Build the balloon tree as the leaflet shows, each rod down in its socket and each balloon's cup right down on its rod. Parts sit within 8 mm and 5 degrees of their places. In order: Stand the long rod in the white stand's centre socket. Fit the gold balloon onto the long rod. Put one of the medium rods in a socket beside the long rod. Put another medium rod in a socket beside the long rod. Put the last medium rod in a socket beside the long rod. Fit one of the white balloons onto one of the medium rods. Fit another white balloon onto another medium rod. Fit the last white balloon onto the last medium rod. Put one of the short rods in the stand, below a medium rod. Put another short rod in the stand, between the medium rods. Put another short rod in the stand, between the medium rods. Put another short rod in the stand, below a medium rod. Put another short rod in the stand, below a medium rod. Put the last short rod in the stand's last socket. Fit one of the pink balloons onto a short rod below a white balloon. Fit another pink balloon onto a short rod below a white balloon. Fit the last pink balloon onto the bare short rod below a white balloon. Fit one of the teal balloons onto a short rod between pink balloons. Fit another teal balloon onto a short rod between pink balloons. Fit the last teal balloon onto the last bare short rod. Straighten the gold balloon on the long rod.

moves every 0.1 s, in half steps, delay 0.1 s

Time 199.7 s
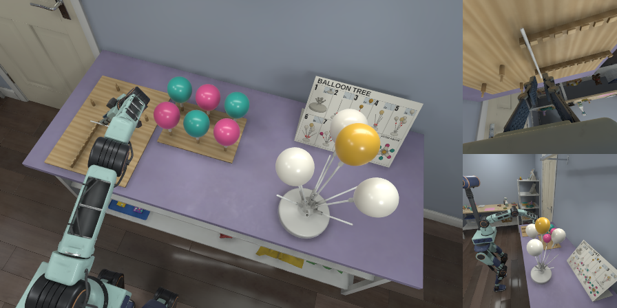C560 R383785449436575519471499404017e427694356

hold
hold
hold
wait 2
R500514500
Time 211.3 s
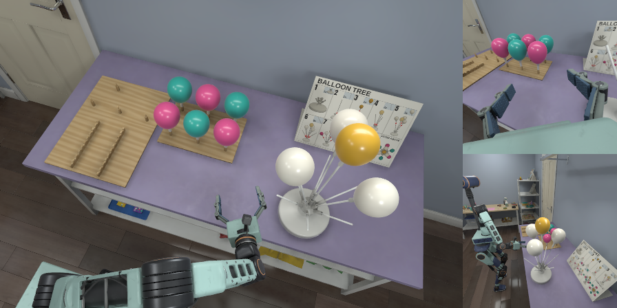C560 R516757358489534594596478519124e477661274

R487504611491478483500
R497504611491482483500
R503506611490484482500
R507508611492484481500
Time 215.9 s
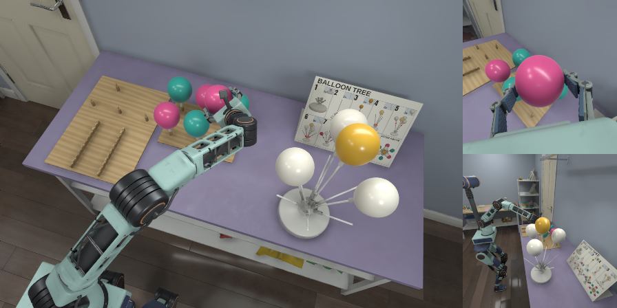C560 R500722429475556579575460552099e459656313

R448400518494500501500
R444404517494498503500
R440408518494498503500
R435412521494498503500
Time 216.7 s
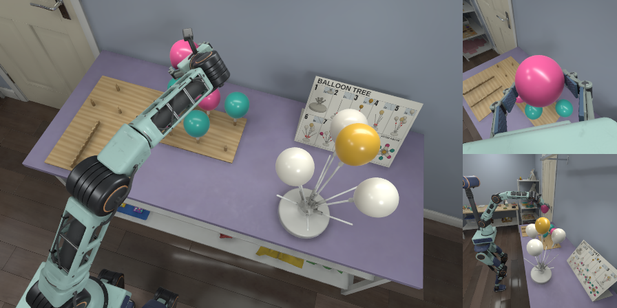C560 R474683437472563573576468557099e442647315

R471486506
R489496504
hold
hold
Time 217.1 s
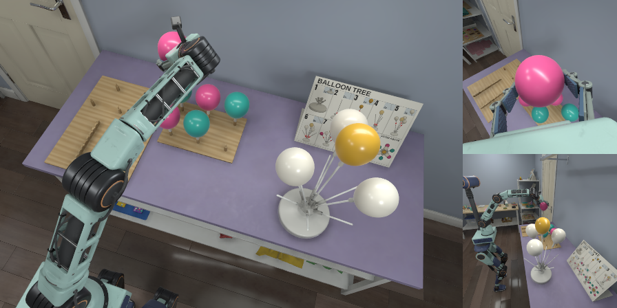C560 R467679438468564570575471560099e440647317

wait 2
B500499500
B501497500
B501495500
B501493500
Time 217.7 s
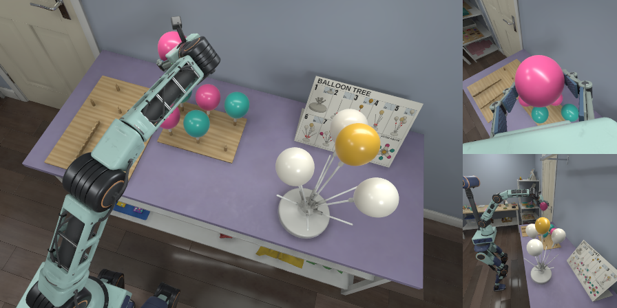C560 R468678438468564570575471560099e441647317

B501491500
B502489500
B502488500
B502486500
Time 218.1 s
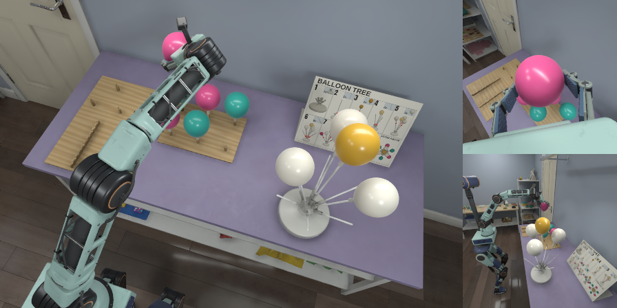C560 R472678438468564570575471560099e445647316

B502484500
B503483500
B503482500
B503480500
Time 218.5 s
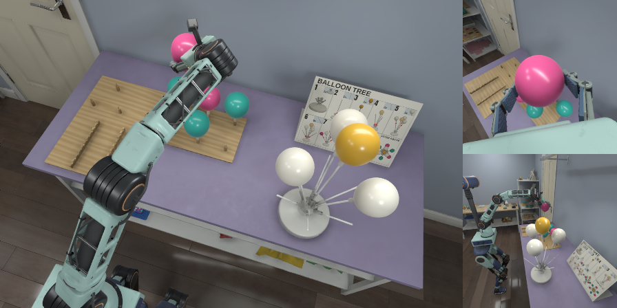C560 R478678437468564570575471560099e452647315

B503478500
B504476499
B504475499
B504474500
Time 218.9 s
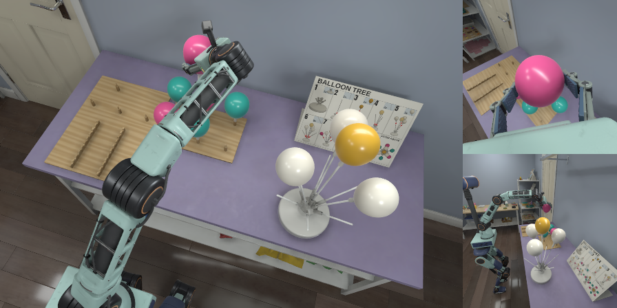C560 R488678435468564570575471560099e461647314

B504473500
B505471500
B505470500
B505469500
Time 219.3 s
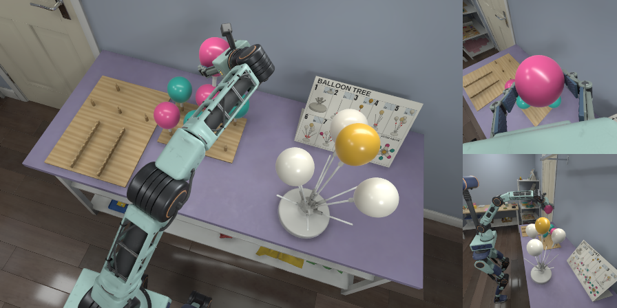C560 R500678434468564570575471560099e473647312

B505468500
B505467500
B505466500
B505465500
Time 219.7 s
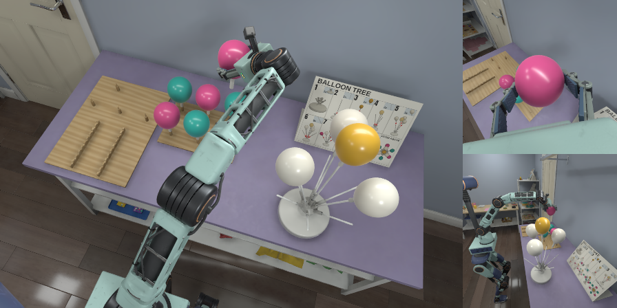C560 R514679432468564570575471560099e487647310

B506463500
B506463499
B506463499
B506462500
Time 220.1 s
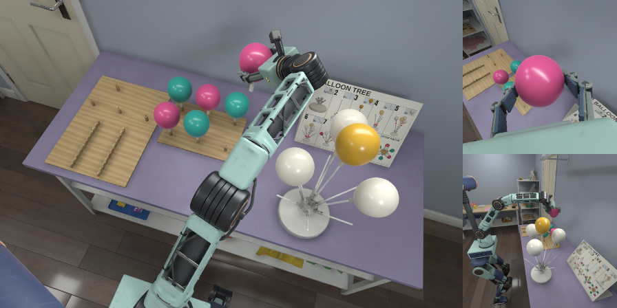C560 R530679429468564570575471560099e503647308

B506461500
B506461500
B506461500
B506460500
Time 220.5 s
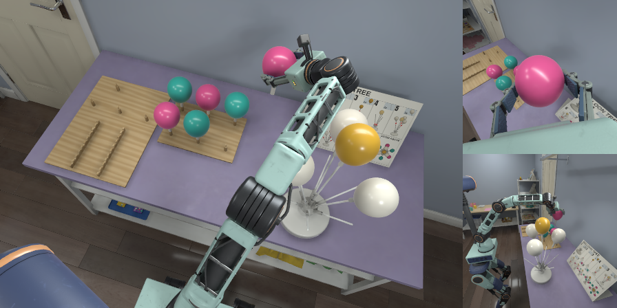C560 R547679426468564570575471560099e520647305

B506460500
B506460500
B506460499
B506459499
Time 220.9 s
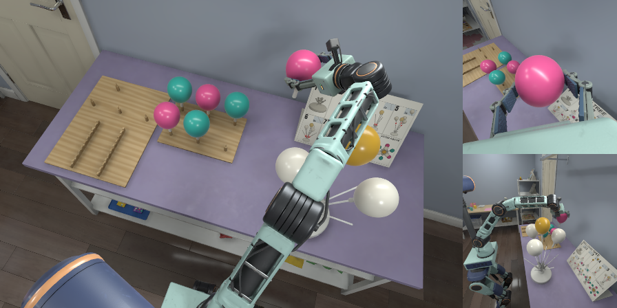C560 R565679424468564570575471560099e538647302

B507459500
B507460500
B506460500
B506460500
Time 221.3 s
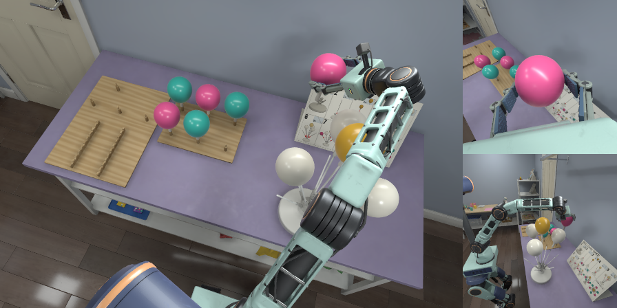C560 R583679421469564571575471559099e556647300

B506460500
B506460500
B506461500
B506462499
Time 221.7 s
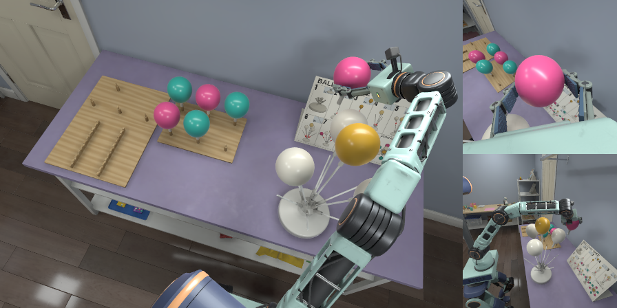C560 R601679418469564570575471559099e573647297

B506463499
B506464500
B506463500
B505464500
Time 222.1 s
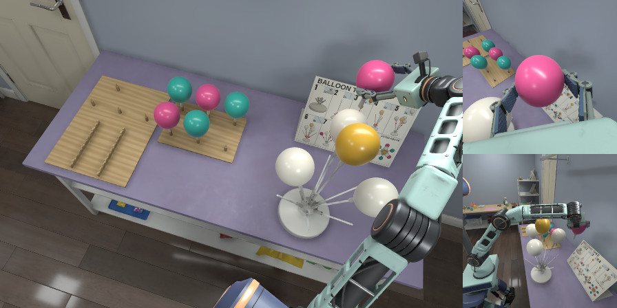C560 R617678416469564571575471559099e590647295

B505465500
B505467500
B505468500
B505469500
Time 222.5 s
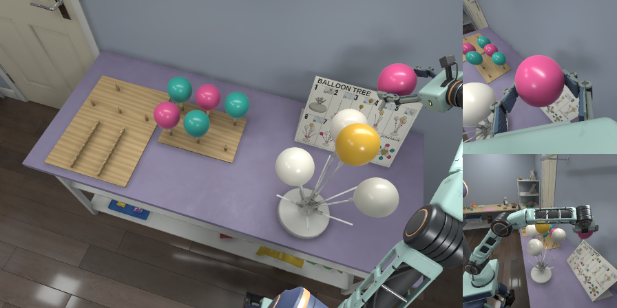C560 R633678413469564571575471559099e605647292

B505470500
B505471499
B504472499
B504474500
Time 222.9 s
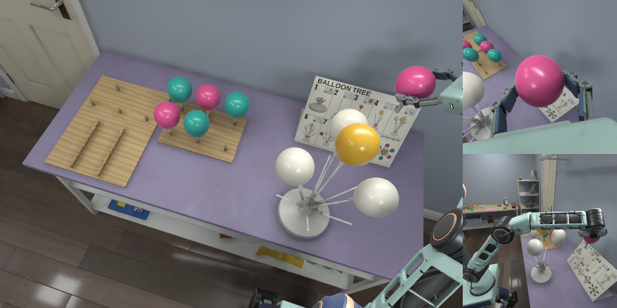C560 R646678411469564571575471559099e619647290

B504475500
B504476500
B503478500
B503480500
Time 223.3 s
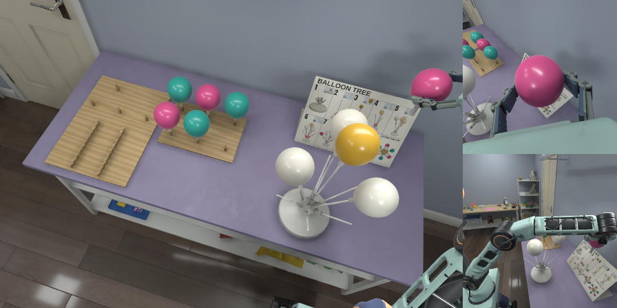C560 R658679410469564571575471559099e630647288

B503482500
B503483500
B502484500
B502486500
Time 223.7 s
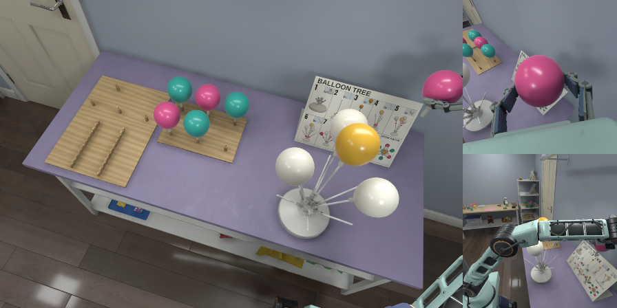C560 R666679408469564571575471559099e638647287

B502488500
B502489500
B501491500
B501493500
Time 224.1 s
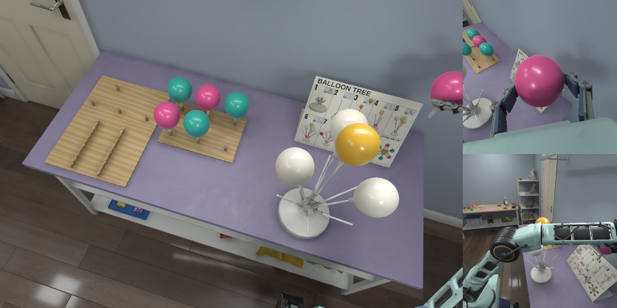C560 R671679408469564571575471559099e643647286

B501495500
B501496500
hold
hold
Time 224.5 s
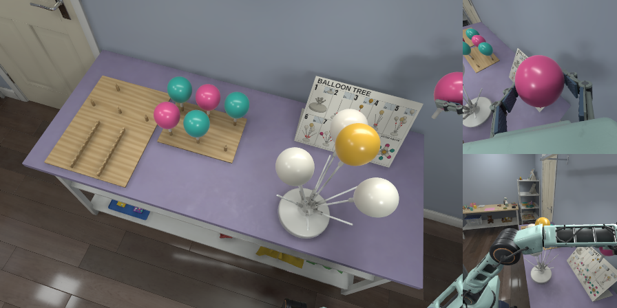C560 R674679407469564571575471559099e646647286

hold
R490508502498498502500
R476518503495494505500
R454534507491488508500
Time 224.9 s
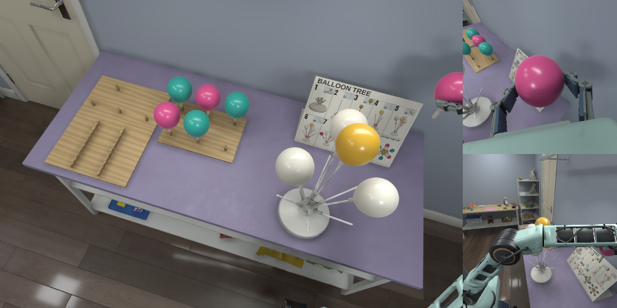C560 R673679407468564570575472560099e646647286

R438544508490484510500
R424556509489482514500
R416562508485480517500
R412564507485478517500
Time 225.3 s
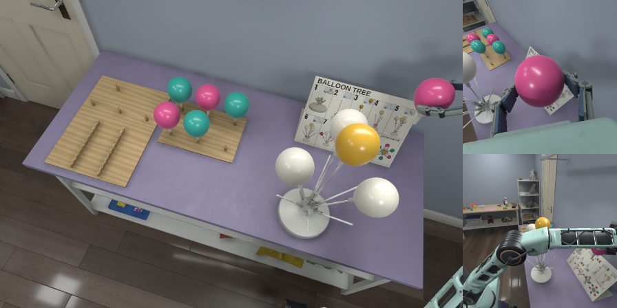C560 R660688409456565561570482569099e646650290

R412564507485478517500
R413562505485480517500
R411562503485480517500
R409562501487480515500
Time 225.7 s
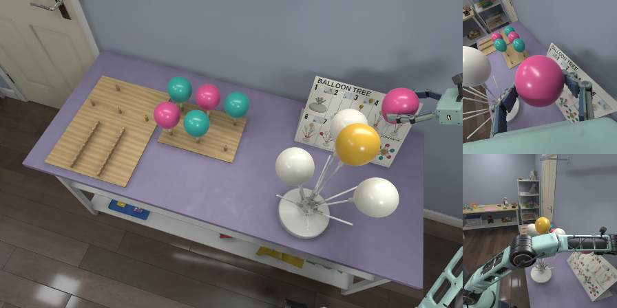C560 R641702410439565546559499580099e646657298

R408558499487480515500
R408556497485480517500
R412552497487482517500
R423544492488484512500
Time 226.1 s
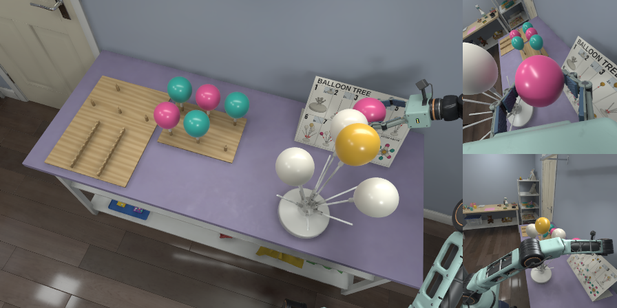C560 R621715410426561528546515588099e645666307

R435534490490486510500
R454520495493492507500
R475512499497496505500
R489504498
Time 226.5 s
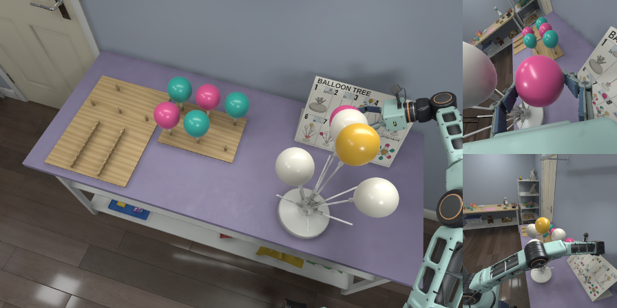C560 R607723409419556517536525590099e642672312

R496502499
hold
hold
hold
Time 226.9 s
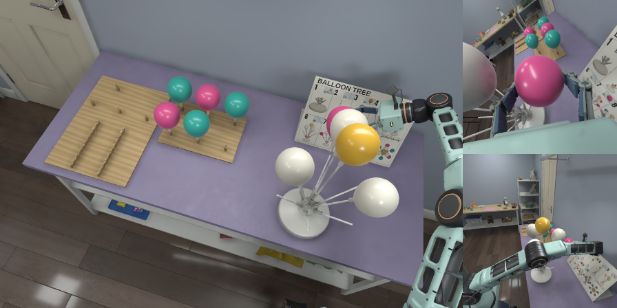C560 R605724408418555516534526590099e642672313

hold
hold
R507504497500502502500
R511510492501504504500
R508512488501504504500
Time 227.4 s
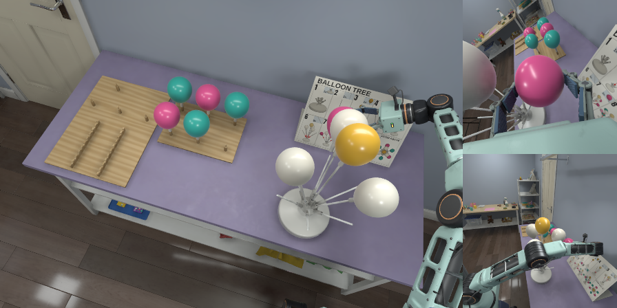C560 R606724408418555517535526590099e643672312

R504512489500502502500
R500512490
R496514489
R493518485
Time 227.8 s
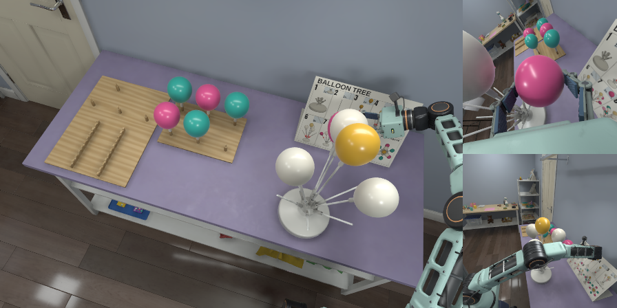C560 R607727405417553518536526590099e644669310

R493522483e494486491
R495520485
R495518487
hold
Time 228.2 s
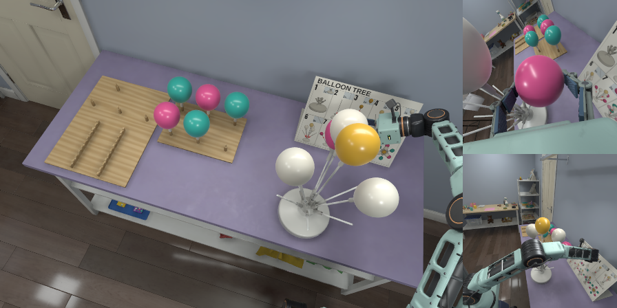C560 R605731402417553518536526590099e644667308

hold
R498504498
hold
R500504498500500500522
hold
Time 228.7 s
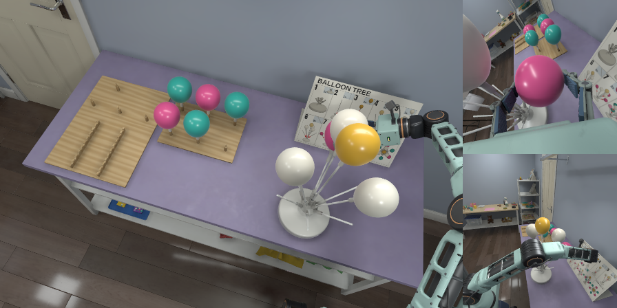C560 R605732402417553518536526590099e644666308

hold
R498498500
hold
hold
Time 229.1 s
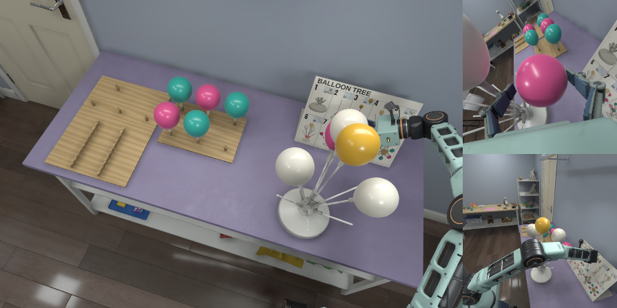C560 R605732401417553518536526590121e644666308

R502500500
R512494498
R522486496
R533478492
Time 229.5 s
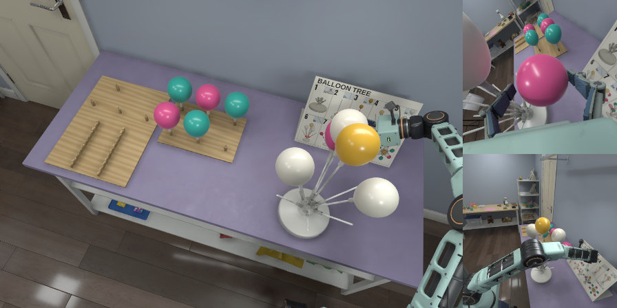C560 R606732401417553518536526590121e644666307

R539476490
R543472490
R545470491500502500500
R550458494498506498500
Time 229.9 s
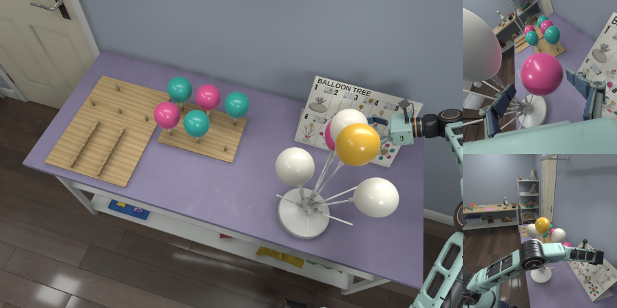C560 R614726399417553518536526590121e647665305

R558444497495512495500
R556434504493522493500
R545430512490530492500
R536434516490532490500
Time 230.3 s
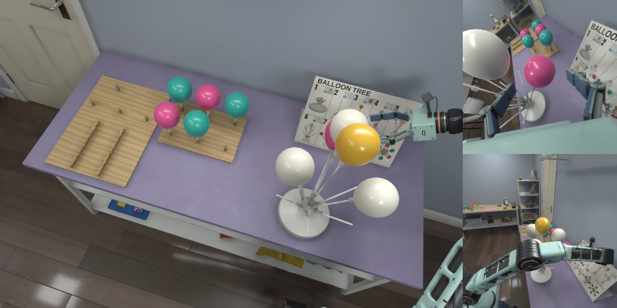C560 R626715399421556525546527585121e648661301

R528442517489532488500
R521448516489532488500
R515452515490532490500
R513458514490534490500
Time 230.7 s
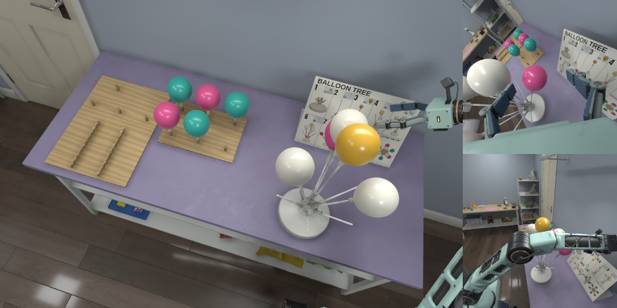C560 R633701402434565538567529568121e643653295

R509462513489534488500
R506466509489532488500
R503472507489532488500
R501476506489532488500
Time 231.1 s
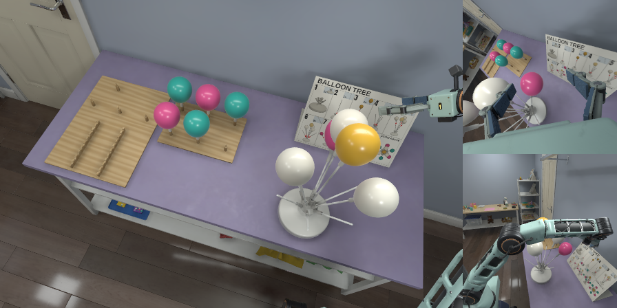C560 R635693405451574546584527547121e636646291

R494482501489530488503
R494490499492526489500
R496494499494522491500
R498496498495514493500
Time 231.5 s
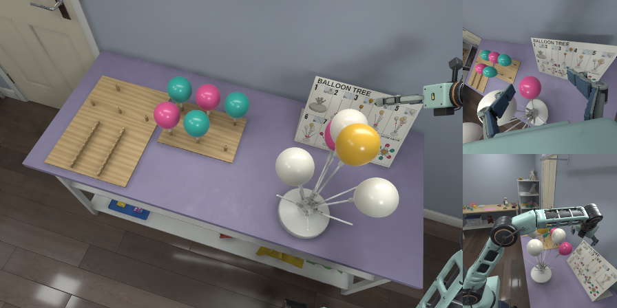C560 R634689406468581550594522524124e627642288

R496500499495508497500
R498502500498504498500
R500500500
hold
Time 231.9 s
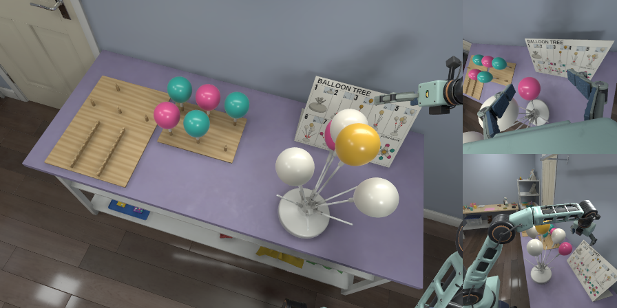C560 R634689405475583550597520516124e625641287

hold
hold
B500501500
B500503500
B500505500
